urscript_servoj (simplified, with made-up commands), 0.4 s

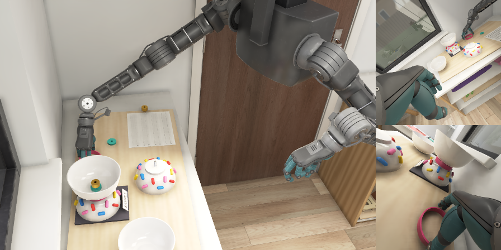R joints 53 18 -41 23 83 -53 -72, 683 -275 30, 0 1 -100, 63 78 1, 96, tips 15 -12 123, 24 106 124, 6 106 126, -10 40 66. L joints -36 39 56 139 79 -87 -18, 310 425 313, 0 0 -100, -91 42 0, 40, tips 15 -19 125, 23 -74 125, 6 -74 125, -10 -40 66. Torso joints 458. Base. Camera 1119 884 1183, -49 -60 -63, -80 60 4
right: servoj([0.9288, 0.3203, -0.7216, 0.4076, 1.4504, -0.9216, -1.2560])
right: rq_move(0)
right: set_thumb([0.015, -0.012, 0.123])
right: set_index([0.024, 0.106, 0.124])
right: set_middle([0.006, 0.106, 0.126])
right: set_ring([-0.010, 0.040, 0.066])
left: servoj([-0.6240, 0.6821, 0.9730, 2.4203, 1.3738, -1.5247, -0.3115])
left: rq_move(148)
left: set_thumb([0.015, -0.019, 0.125])
left: set_index([0.023, -0.074, 0.125])
left: set_middle([0.006, -0.074, 0.125])
left: set_ring([-0.010, -0.040, 0.066])
set_torso([0.458])
set_base([0.000, 0.000, 0.0000])

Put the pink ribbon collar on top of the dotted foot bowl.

right: rq_move(34)
right: set_thumb([0.015, -0.001, 0.124])
right: set_index([0.024, 0.094, 0.125])
right: set_middle([0.006, 0.097, 0.125])
right: set_ring([-0.010, 0.041, 0.066])
left: rq_move(149)
left: set_thumb([0.015, -0.019, 0.124])
left: set_middle([0.006, -0.075, 0.125])
set_base([0.000, 0.000, -0.0002])
